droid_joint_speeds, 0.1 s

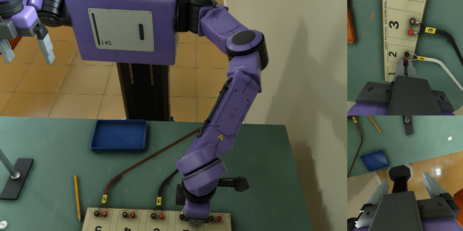R joints 151 44 64 107 -4 -120 98, 390 -165 270, 0 0 -100, 0 -100 0, 94. L joints 104 29 66 55 -40 -100 -37, 652 268 37, 1 0 -100, -100 -1 -1, 11. Torso joints 606. Base. Camera 962 253 722, -67 -7 -74, -10 99 -1

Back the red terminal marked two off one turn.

[0.00, 0.00, 0.00, -0.01, 0.00, -0.01, 0.00, 0.00, 0.26, -0.01, -0.43, 0.21, 0.23, 0.27, 2.03, 1.00, -0.002, 0.000, 0.000, 0.00]
